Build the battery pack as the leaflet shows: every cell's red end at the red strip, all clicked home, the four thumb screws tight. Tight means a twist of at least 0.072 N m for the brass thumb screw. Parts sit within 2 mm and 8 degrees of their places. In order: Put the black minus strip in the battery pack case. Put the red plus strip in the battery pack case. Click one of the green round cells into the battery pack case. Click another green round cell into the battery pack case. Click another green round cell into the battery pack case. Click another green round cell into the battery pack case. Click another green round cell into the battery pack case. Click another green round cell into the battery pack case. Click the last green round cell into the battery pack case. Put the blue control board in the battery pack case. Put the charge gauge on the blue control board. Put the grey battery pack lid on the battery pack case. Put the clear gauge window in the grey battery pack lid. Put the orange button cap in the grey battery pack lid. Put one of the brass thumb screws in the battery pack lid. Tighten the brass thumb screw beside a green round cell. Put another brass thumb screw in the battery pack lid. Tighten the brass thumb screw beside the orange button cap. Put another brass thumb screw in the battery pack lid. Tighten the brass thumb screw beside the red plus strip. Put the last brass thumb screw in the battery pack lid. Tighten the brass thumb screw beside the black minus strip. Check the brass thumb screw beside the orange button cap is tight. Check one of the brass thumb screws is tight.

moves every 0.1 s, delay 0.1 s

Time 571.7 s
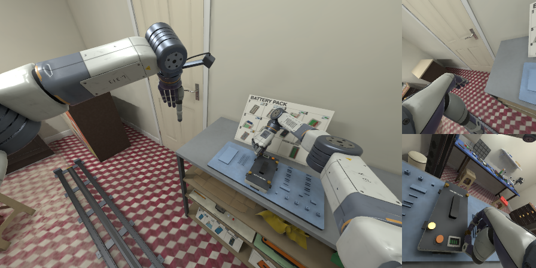C536 R577627380496600497417495445002t517533607i518557608m506545563r490543556l478541551e593569320 L479553361500600500523500403096t515512623i521394624m504394625r487393622l472396602e416525294

Rt501505498
hold
R501501500
hold
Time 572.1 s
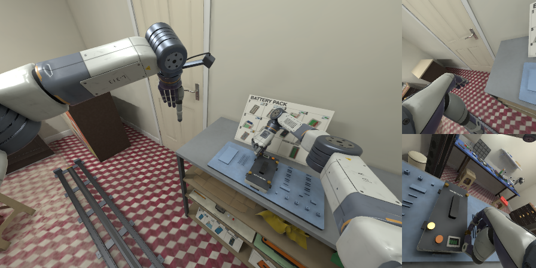C536 R577627380496600497417495445002t517533607i518557608m506545563r490543556l478541551e594569320 L479553361500600500523500403096t515512623i521394624m504394625r487393622l472396602e416525294

R500502500
hold
R500502500
hold
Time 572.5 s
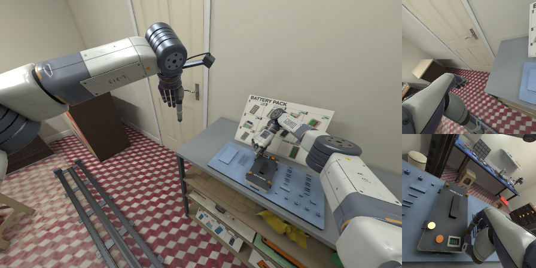C536 R577628380496600497417495445002t517533607i518557608m506545563r490543556l478541551e594569320 L479553361500600500523500403096t515512623i521394624m504394625r487393622l472396602e416525294

hold
hold
hold
hold
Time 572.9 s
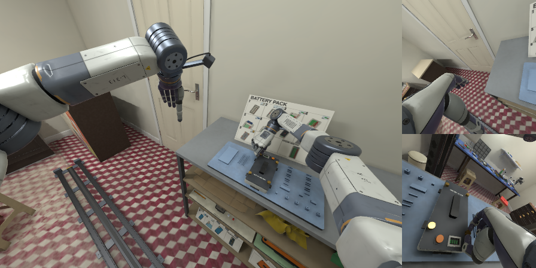C536 R577628380496600497417495445002t517533607i518557608m506545563r490543556l478541551e593569320 L479553361500600500523500403096t515512623i521394624m504394625r487393622l472396602e416525294

R500500500501508499500
R500501500501516498500
R501501500501521497500
R500501499501521498500e528496481
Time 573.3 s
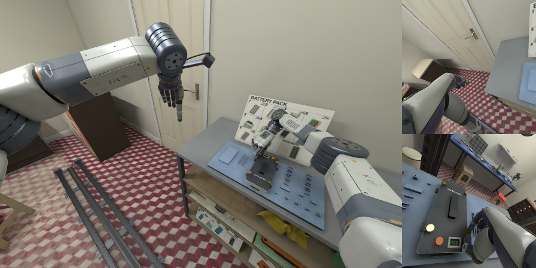C536 R577628380498600498410497456002t517533607i518557608m506545563r490543556l478541551e601569316 L479553361500600500523500403096t515512623i521394624m504394625r487393622l472396602e416525293

R500501500501521498500
R500500500501519499500
R500500500501513499500
hold
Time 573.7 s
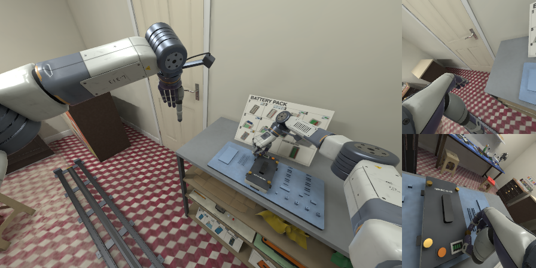C536 R577629380500600500402500483003t517533607i518557608m506545563r490543556l478541551e609568310 L479553361500600500523500403096t515512623i521394624m504394625r487393622l472396602e415525294

hold
R500500499
hold
hold
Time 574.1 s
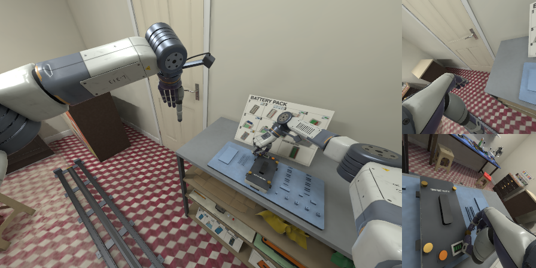C536 R578629380500600500401500484003t517533607i518557608m506545563r490543556l478541551e609568309 L479554361500600500523500403096t515512623i521394624m504394625r487393622l472396602e416525293

hold
R500500500500513500500
R501500500500527500500
R501500500500542500500
R502500500500549500500e533488463
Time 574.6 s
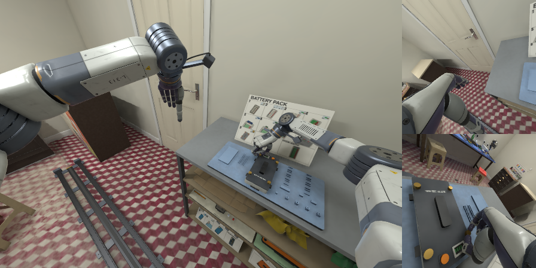C536 R578629381501600500400501506003t517533607i518557608m506545563r490543556l478541551e616567303 L479553361500600500523500403096t515512623i521394624m504394625r487393622l472396602e416525293

R501500500501550500500
R501500500501547500500
R500500499501544500500
R500500499501541501500
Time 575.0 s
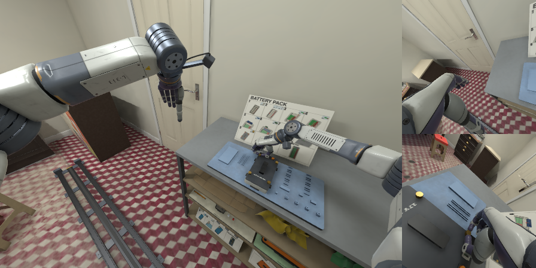C536 R578629381501600499424501565003t517533607i518557608m506545563r490543556l478541551e625563291 L479554361500600500523500403096t515512623i521394624m504394625r487393622l472396602e415525294

R500500499501539500500
R499500499500538500500t502505497i501494496
R499500499500539500500
R499500500500539500500
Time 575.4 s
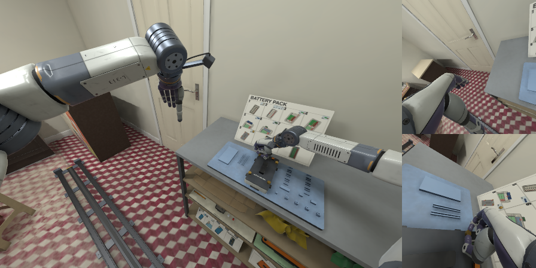C536 R579629380500600499467501594003t517533607i518557608m506545563r490543556l478541551e627562288 L479554361500600500523500403096t515512623i521394624m504394625r487393622l472396602e415525294

R499500500500543499500
R499500500500549499500
R499500500501554499500
R499500501501556499500
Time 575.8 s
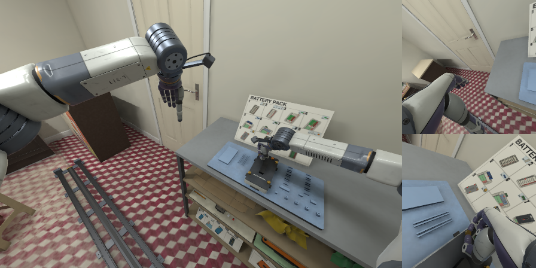C536 R579629380499600499536501593003t517533607i518557608m506545563r490543556l478541551e623564294 L479553361500600500523500403096t515512623i521394624m504394625r487393622l472396602e415525294

R499499501500557499500e470507537
R499499501499557499500
R499499502499557499500
R498499502499558499500e460509535
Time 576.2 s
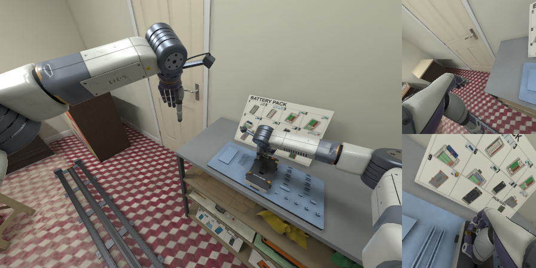C536 R579629379499600500586501552003t517533607i518557608m506545563r490543556l478541551e612567307 L479553361500600500523500403096t515512623i521394624m504394625r487393622l472396602e416525294

R499499502500553499500
R499499502500545499500
R499500502499531499500
hold
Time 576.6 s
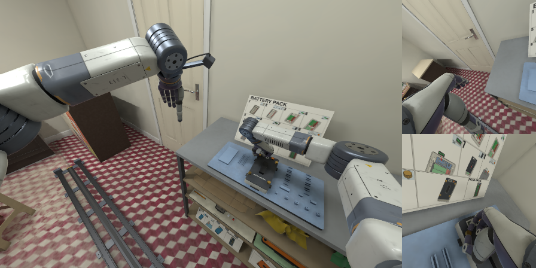C536 R579629379499600501599501488003t517533607i518557608m506545563r490543556l478541551e601570316 L479554361500600500523500403096t515512623i521394624m504394625r487393622l472396602e416525294

R500499502499505500500
hold
hold
R501498502t502504498i501495498
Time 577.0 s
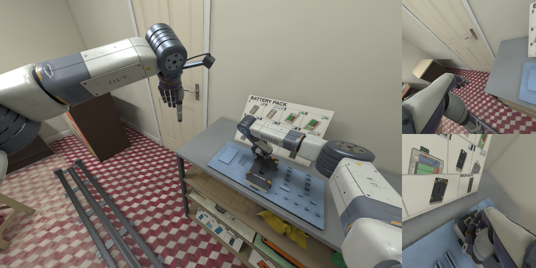C536 R578629379500600500598500480003t517533607i518557608m506545563r490543556l478541551e599571316 L479554361500600500523500403096t515512623i521394624m504394625r487393622l472396602e416525294

R501496502500498500500t501501499i501498499
R501496502500487500500t500499500i500501500
R501496503500472500500t500497500i500503500e517491490
R502498502500457500500t500495501i499503499e528488481
R502499501500446500500t500497500
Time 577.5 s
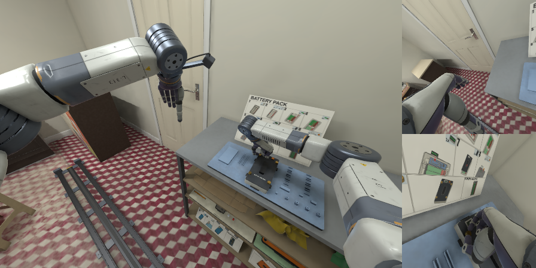C536 R579628380500600500599500512007t517530607i518560608m506545563r490543556l478541551e605568312 L479554361500600500523500403096t515512623i521394624m504394625r487393622l472396602e416525293

R502500500500441500500t500500499i499503500m500499505r500498504l500500503
R501500500500440500500m500498507r500499503l500499503
R500501501500440500500t501502499m500498507r500498507l501498506
R500501501500441500500m500500506r500499504e531490462
